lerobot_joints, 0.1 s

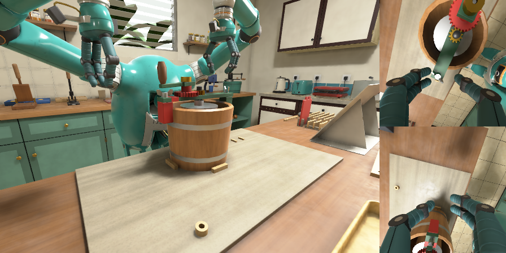R joints 130 93 -73 107 -64 109 33, 429 -313 286, -1 -1 -100, -96 -27 2, 29, tips 0 -24 145, 12 22 146, -12 22 146. L joints 146 56 -80 96 -56 99 -86, 432 61 318, 0 -1 -100, -94 -33 1, 44, tips 0 31 146, 12 -30 147, -12 -30 147. Torso joints 386. Base. Camera 889 -399 296, -78 56 -28, 59 81 0
{"right_j1.pos": 130.4, "right_j2.pos": 92.7, "right_j3.pos": -72.9, "right_j4.pos": 107.2, "right_j5.pos": -63.5, "right_j6.pos": 108.7, "right_j7.pos": 32.8, "right_grip.pos": 23, "right_thumb_x.pos": 0.0, "right_thumb_y.pos": -24.0, "right_thumb_z.pos": 145.2, "right_index_x.pos": 11.5, "right_index_y.pos": 22.3, "right_index_z.pos": 146.4, "right_middle_x.pos": -11.5, "right_middle_y.pos": 22.2, "right_middle_z.pos": 146.4, "left_j1.pos": 145.6, "left_j2.pos": 56.1, "left_j3.pos": -79.6, "left_j4.pos": 96.3, "left_j5.pos": -56.0, "left_j6.pos": 99.4, "left_j7.pos": -85.7, "left_grip.pos": 35, "left_thumb_x.pos": 0.0, "left_thumb_y.pos": 31.2, "left_thumb_z.pos": 145.5, "left_index_x.pos": 11.5, "left_index_y.pos": -30.1, "left_index_z.pos": 146.9, "left_middle_x.pos": -11.5, "left_middle_y.pos": -30.0, "left_middle_z.pos": 146.6, "t1.pos": 385.9, "forward.pos": 0.0, "left.pos": 0.0, "turn_left.pos": 0.0}

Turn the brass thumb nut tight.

{"right_j1.pos": 130.3, "right_j2.pos": 92.7, "right_j3.pos": -73.0, "right_j4.pos": 107.2, "right_j5.pos": -63.6, "right_j6.pos": 108.6, "right_j7.pos": 32.8, "right_grip.pos": 23, "right_thumb_x.pos": 0.0, "right_thumb_y.pos": -24.7, "right_thumb_z.pos": 146.0, "right_index_x.pos": 11.5, "right_index_y.pos": 22.4, "right_index_z.pos": 146.3, "right_middle_x.pos": -11.5, "right_middle_y.pos": 22.3, "right_middle_z.pos": 146.3, "left_j1.pos": 146.7, "left_j2.pos": 63.6, "left_j3.pos": -82.7, "left_j4.pos": 100.7, "left_j5.pos": -55.6, "left_j6.pos": 99.2, "left_j7.pos": -69.6, "left_grip.pos": 35, "left_thumb_x.pos": 0.0, "left_thumb_y.pos": 31.3, "left_thumb_z.pos": 145.5, "left_index_x.pos": 11.5, "left_index_y.pos": -31.1, "left_index_z.pos": 146.8, "left_middle_x.pos": -11.5, "left_middle_y.pos": -29.8, "left_middle_z.pos": 146.6, "t1.pos": 386.4, "forward.pos": 0.0, "left.pos": 0.0, "turn_left.pos": 0.0}
